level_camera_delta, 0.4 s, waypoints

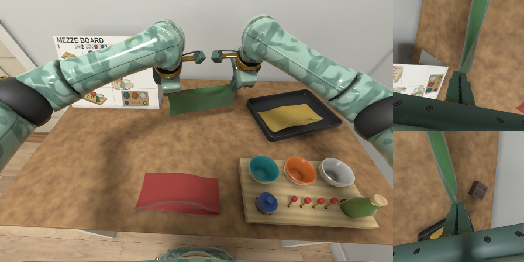R 131 338 475, -6 89 44, -15 -45 88, 2. L -78 337 441, -6 90 44, 14 45 -88, 2. Base. Head 0 52. Camera 543, 0 78 62, 100 0 0

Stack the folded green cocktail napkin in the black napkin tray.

R501500500500500500502 L501500499500500500502 B505404501
